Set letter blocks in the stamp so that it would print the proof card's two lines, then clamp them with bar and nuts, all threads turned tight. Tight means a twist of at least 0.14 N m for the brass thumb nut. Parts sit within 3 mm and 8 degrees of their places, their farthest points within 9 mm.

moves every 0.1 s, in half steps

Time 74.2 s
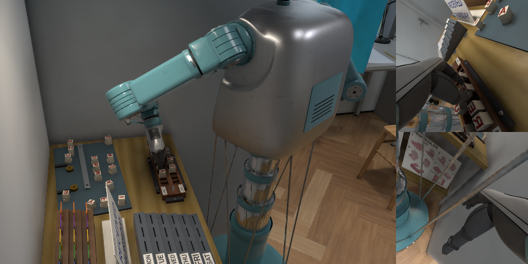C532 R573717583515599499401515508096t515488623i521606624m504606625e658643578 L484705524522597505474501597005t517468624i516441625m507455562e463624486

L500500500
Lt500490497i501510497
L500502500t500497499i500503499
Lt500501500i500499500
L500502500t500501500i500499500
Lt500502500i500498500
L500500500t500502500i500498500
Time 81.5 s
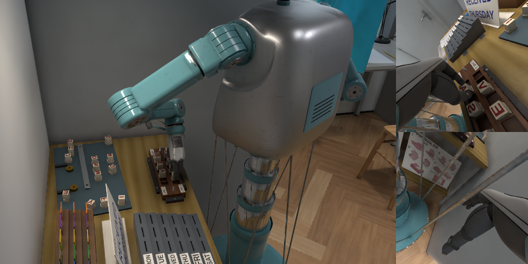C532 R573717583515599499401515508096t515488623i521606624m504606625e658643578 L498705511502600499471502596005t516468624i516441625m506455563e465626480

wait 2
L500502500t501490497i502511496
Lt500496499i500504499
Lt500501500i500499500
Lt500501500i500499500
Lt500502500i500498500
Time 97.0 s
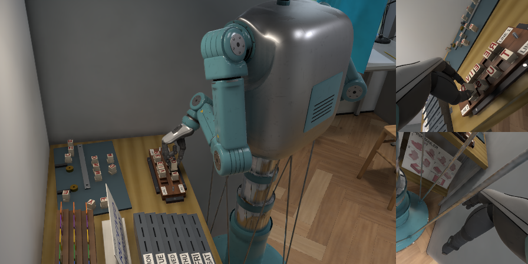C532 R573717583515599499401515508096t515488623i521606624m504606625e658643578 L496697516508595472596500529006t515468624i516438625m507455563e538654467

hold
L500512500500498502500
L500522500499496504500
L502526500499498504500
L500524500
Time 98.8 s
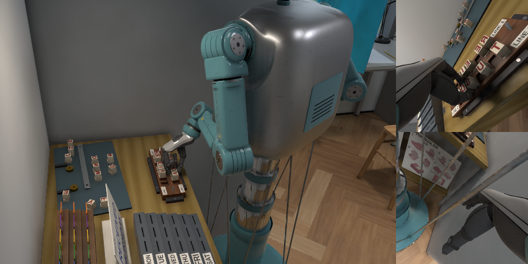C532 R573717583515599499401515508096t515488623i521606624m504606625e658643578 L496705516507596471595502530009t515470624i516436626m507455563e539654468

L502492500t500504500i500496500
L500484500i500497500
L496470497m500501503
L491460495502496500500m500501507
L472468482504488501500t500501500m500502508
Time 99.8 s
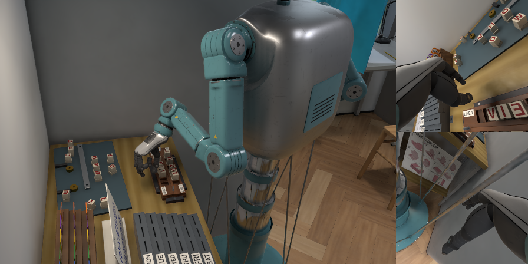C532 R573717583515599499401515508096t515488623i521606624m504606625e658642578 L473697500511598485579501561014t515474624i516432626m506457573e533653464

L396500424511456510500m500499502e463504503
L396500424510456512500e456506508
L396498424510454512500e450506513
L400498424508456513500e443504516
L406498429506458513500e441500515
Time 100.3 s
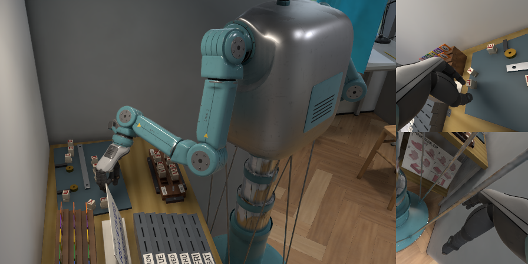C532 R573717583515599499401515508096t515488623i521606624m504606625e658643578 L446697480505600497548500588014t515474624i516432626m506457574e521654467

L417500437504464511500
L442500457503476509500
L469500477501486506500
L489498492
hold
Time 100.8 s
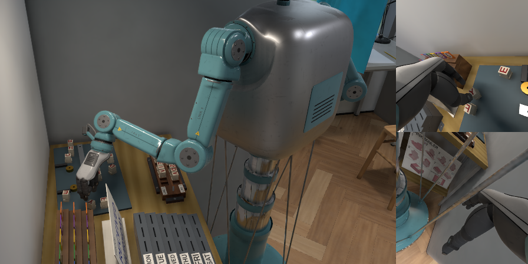C532 R573717583515599499401515508096t515488623i521606624m504606625e658643578 L435697472500600500533500595014t515474624i516432626m506457574e512654470

hold
hold
L500508500
L500514498
L500524498
L500530500
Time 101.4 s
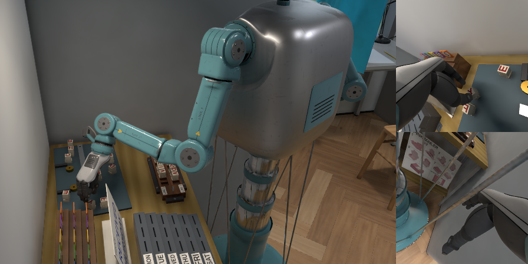C532 R573717583515599499401515508096t515488623i521606624m504606625e658643578 L435700472500600500533500594014t515474624i516432626m506457574e512654470

L500530500
L500526500
L500520500
L500514500
hold
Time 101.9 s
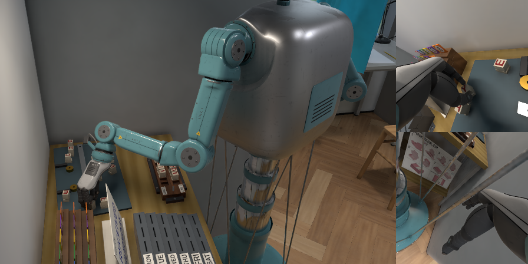C532 R573717583515599499401515508096t515488623i521606624m504606625e658643578 L434706472500600500533500594014t515474624i516432626m506457574e513655471

hold
hold
L500502500t500496500i499506500
hold
Lt500496500i500506500
Lt500496500i500505499
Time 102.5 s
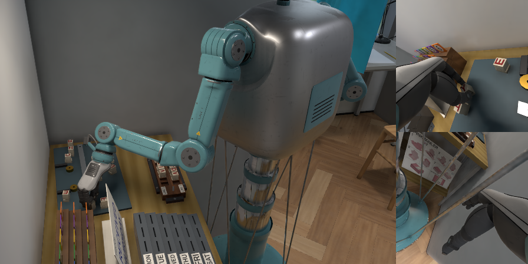C532 R573717583515599499401515508096t515488623i521606624m504606625e658643578 L435706472500600500533500594009t515471624i515437626m506456574e513655471

Lt500501500i500502499
L500498500t501495499i501507498m500500499
L500494500t501489496i502512496m500500497
L500484500t502484495i503516495
L500466500i502514495m500500497
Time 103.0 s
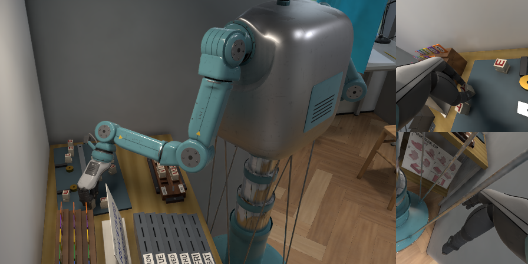C532 R573717583515599499401515508096t515488623i521606624m504606625e658643578 L434705472500600500533500594006t515469624i516440625m506456572e513655471

L502452500i502515495m500500497e494494489
L504452503m500500497e494494487
L509458505500504498500m500500497
L532474517500514498500m500500497
L558488529500524500500
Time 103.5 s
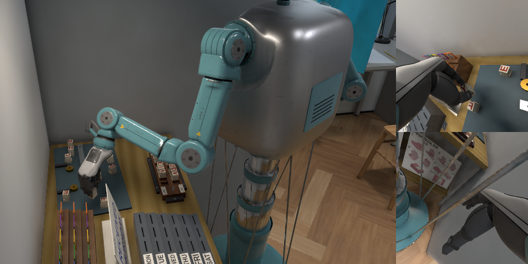C532 R573717583515599499401515508096t515488623i521606624m504606625e658643578 L438694473500600500537500593006t515469624i516440625m506456568e514654468

L583498543500534500500m500500497
L597500551500542500500e591490463
L605502556500544500500e590478455
L607502557500544500500m500499497e577468447
L607502557500544498500e560460440
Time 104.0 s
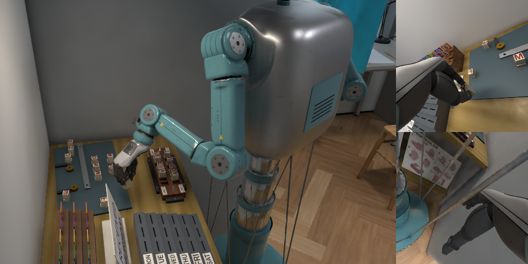C532 R573717583515599499401515508096t515488623i521606624m504606625e658643578 L463694487499600500568501573006t515469624i516440625m506456565e536650458

L607502555500546498500e551458445
L607502555502546498500e551458455
L605502554502544498500e546462466
L597506551502540500500e536466475
L584512545500534500500e527474482
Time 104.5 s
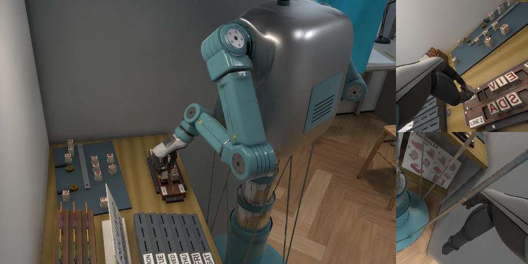C532 R573717583515599499401515508096t515488623i521606624m504606625e658643578 L491694501499600500591501540007t515469624i516440625m506455563e549640447

L556514529500524498500e516484490
L530512515500514498500e507492495
L511508506
hold
hold
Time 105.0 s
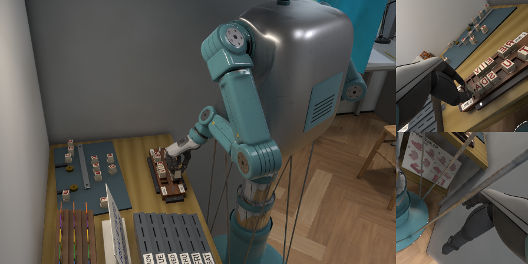C532 R573717583515599499401515508096t515488623i521606624m504606625e658643578 L499697506500600500596500529007t515469624i516440625m506455563e551637445

hold
hold
L500510500
L500520500496500501500
L498524500
L500524500
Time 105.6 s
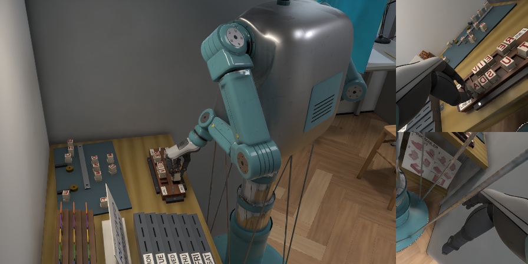C532 R573717583515599499401515508096t515488623i521606624m504606625e658643578 L499700505499600498596501529007t515469624i516440625m506455563e551638447

L500522500
L500516500
L500512500
L500510500
L500506500
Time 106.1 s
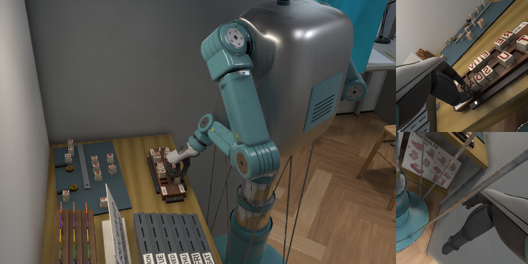C532 R573717583515599499401515508096t515488623i521606624m504606625e658643578 L499704505499600498596501529007t515469624i516440625m506455563e551639447

hold
hold
L500502500t501489497i502510497
Lt500496499i500504499
L500502500t500501500i500499500
Lt500502500i500499500
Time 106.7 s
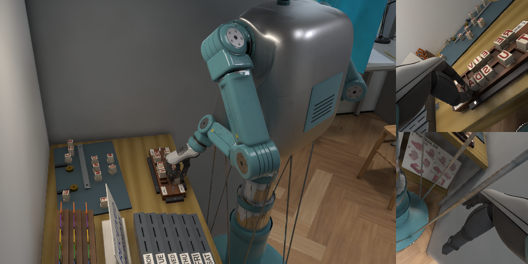C532 R573717583515599499401515508096t515488623i521606624m504606625e658642578 L499705505500600498596501529008t515470624i515439626m506455563e551639448

Lt500502500i500498500
L500498500t500502500i500498500
L500492500t500503500i499497500
L500484500i499496500m500500502
L500472500t500501500i500496500
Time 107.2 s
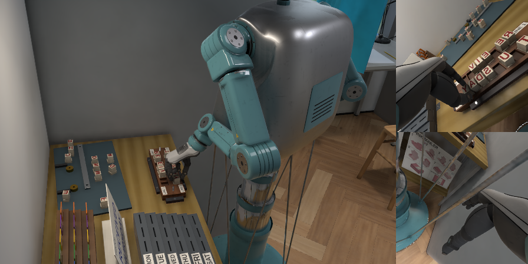C532 R573717583515599499401515508096t515488623i521606624m504606625e658643578 L499703505500600498596501529014t515474624i515435626m506455563e551639447

L493466503m500501507e495500495
L471474506m500501504e479512503
L444488512m500501507e463526515
L414496519m500500505e445538528
L391500526m500500505e426546537
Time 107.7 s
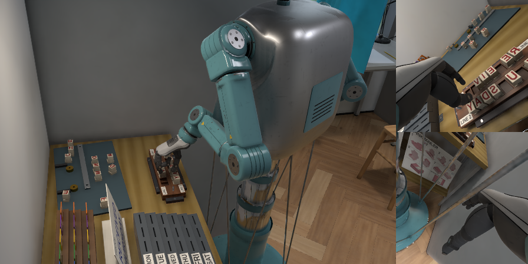C532 R573717583515599499401515508096t515488623i521606624m504606625e658643578 L488698508500600498596501529014t515474624i515432626m507457571e544644450

L380500528e417544542
L376500528m500500502e413536543
L376498528502500500500e412528545
L378498528e412520547
L378500528e412512549
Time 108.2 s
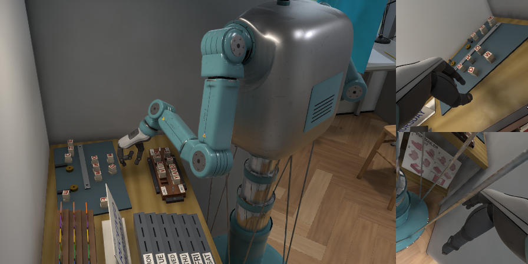C532 R573717583515599499401515508096t515488623i521606624m504606625e658643578 L455698515500600499596500529014t515474624i515432626m507456574e521653462

L379500526e413506552
L379498526e415500552
L378498528e415492556
L376498528502500500500e416484558
L379500526e418478560
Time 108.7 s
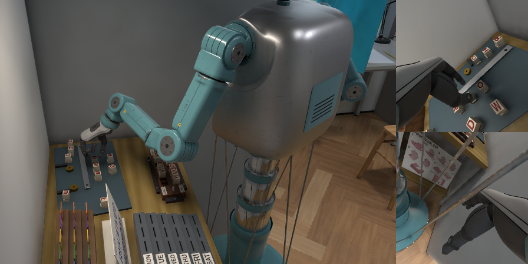C532 R573717583515599499401515508096t515488623i521606624m504606625e658643578 L423698523501600499596500529014t515474624i515432626m507456574e497652477

L389506526e426472562
L402512522
L433512516
L466512509
L489508504
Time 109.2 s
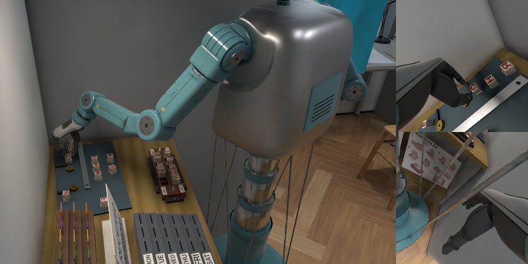C532 R573717583515599499401515508096t515488623i521606624m504606625e658643578 L401700528501600500596499529014t515474624i515432626m507456574e483645490

hold
hold
hold
L499506508
L496512516
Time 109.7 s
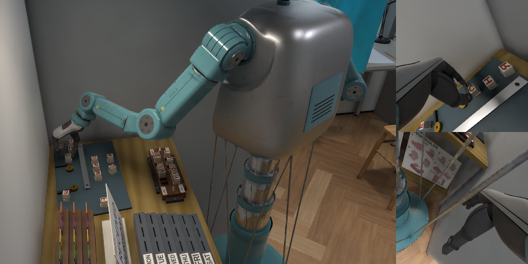C532 R573717583515599499401515508096t515488623i521606624m504606625e658643578 L400701529500600500596500529014t515474624i515432626m507456574e483645491

L496520514
L497522508
L499520506
L499514504
L500508500
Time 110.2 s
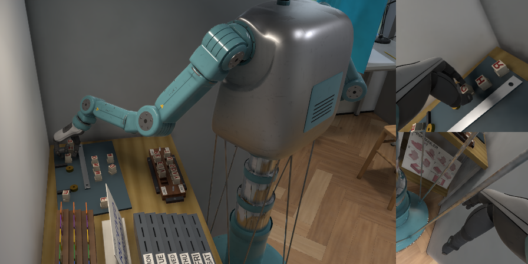C532 R573717583515599499401515508096t515488623i521606624m504606625e658643578 L400706531500600500596500529014t515474624i515432626m507456574e482644495

hold
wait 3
Lt500496501i500505500
L500502500
Lt500496500i500506500
Lt500494500i500505500
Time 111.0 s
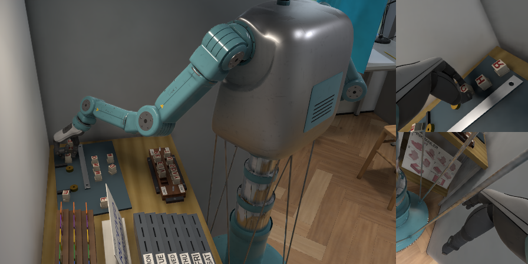C532 R573717583515599499401515508096t515488623i521606624m504606625e658643578 L400707531500600500596500529009t515471625i515437626m507456574e482644495

Lt500495499i500505499
L500498500t501490497i501510497m500500497
L500492500t502484494i503515494
L500482500m500500497
L500464500t502483495i503516495m500500497
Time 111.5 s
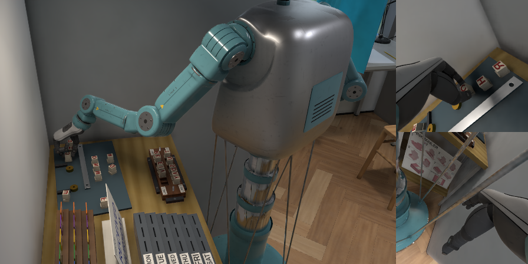C532 R573717583515599499401515508096t515488623i521606624m504606625e658643578 L400705531500600500596500529005t515468624i516439625m507456571e482644495

L500450498m500500497
L504450499500504500500i502516495m500500497
L510460500500512500500m500500497
L528476500500532500500
L549492499500554498500m500500497
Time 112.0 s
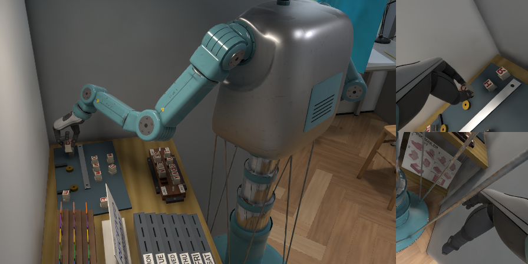C532 R573717583515599499401515508096t515488623i521606624m504606625e658643578 L403694531500600500598500518005t515468624i516439626m507456567e483645488

L565500498500572498500e525500399
L573500497500582500500m500500497e519484388
L579500498500586500500
L579502500502588498500
L579502500502588498500m500499498
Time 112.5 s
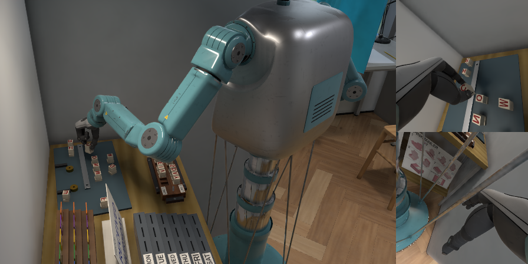C532 R573717583515599499401515508096t515488623i521606624m504606625e658643578 L422694530499600499585500448005t515468624i516439626m507456564e488640461

L579500498500586498500
L579500498500586498500
L577500498500588498500
L577500498500588498500
L575500497500586498500e475464494
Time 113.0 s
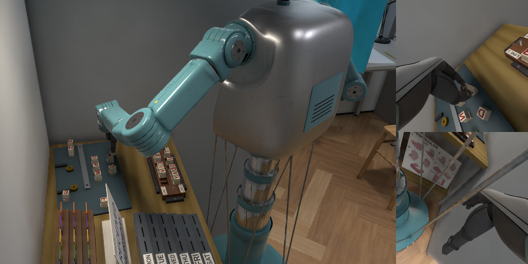C532 R573717583515599499401515508096t515488623i521606624m504606625e658643578 L443694530499600499522499402006t515468624i516439626m507455562e480623447

L575500497502586498500e485488504
L577500499502588498500
L577500500500588498500
L577500500500588498500
L577500500500588498500
